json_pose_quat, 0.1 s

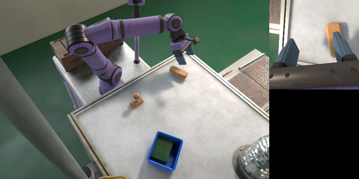R 584 181 88, 53 16 -84, 31 -95 1, 71. Camera 1044 -454 856, -48 34 -81, 58 81 -1
{"arm": {"position": [0.584, 0.181, 0.088], "rotation": [0.038, -0.946, -0.152, -0.285], "gripper": 0.071}}

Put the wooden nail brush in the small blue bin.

{"arm": {"position": [0.595, 0.149, 0.083], "rotation": [0.040, -0.945, -0.165, -0.281]}}
